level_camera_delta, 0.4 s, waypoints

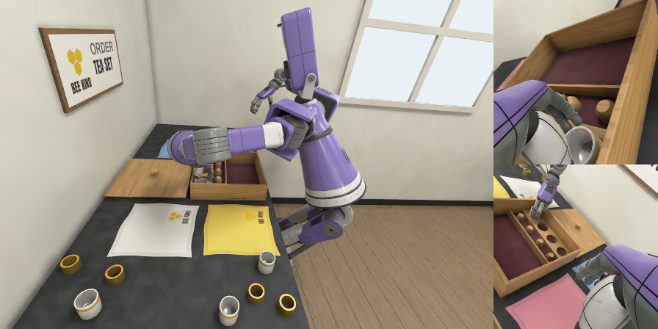R 129 366 1291, 0 100 0, -86 0 -51, 96, tips 15 -12 123, 21 106 124, 4 106 125, -13 107 122. L -140 587 855, 0 100 0, -61 0 -79, 56, tips 15 -11 125, 24 -82 126, 6 -82 125, -10 -40 66. Base. Camera 648, 5 49 87, 100 -10 0

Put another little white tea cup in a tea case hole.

Rt500500500i500500500m500500500r500500500 L501452497500499500501t500501500i500500500m500500500r500500500 B500500500
